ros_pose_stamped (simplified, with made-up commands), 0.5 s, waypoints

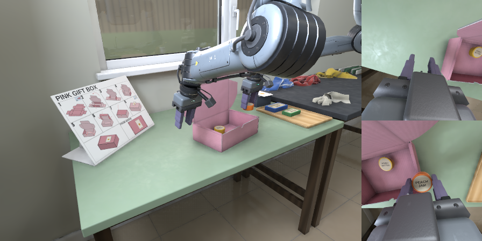R 334 -134 124, 17 0 -98, 0 -100 0, 51. L 331 253 146, 31 1 -95, 2 -100 0, 38. Base. Camera -254 688 446, 75 -54 -37, -60 -80 -6
right_pose: {position: {x: 0.3343, y: -0.1338, z: 0.1238}, orientation: {x: 0.996, y: 0.000, z: 0.087, w: 0.002}}
right_gripper: {position: 0.0510}
left_pose: {position: {x: 0.3308, y: 0.2529, z: 0.1462}, orientation: {x: -0.987, y: -0.012, z: -0.158, w: 0.003}}
left_gripper: {position: 0.0377}
base: {forward: 0.0000, left: 0.0000, turn_left: 0.000}

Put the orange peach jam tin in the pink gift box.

right_pose: {position: {x: 0.3102, y: -0.0064, z: 0.1229}, orientation: {x: 0.996, y: 0.023, z: 0.086, w: -0.004}}
right_gripper: {position: 0.0481}
left_pose: {position: {x: 0.3309, y: 0.2528, z: 0.1462}, orientation: {x: -0.987, y: -0.011, z: -0.158, w: 0.003}}
base: {forward: -0.0001, left: 0.0000, turn_left: 0.000}
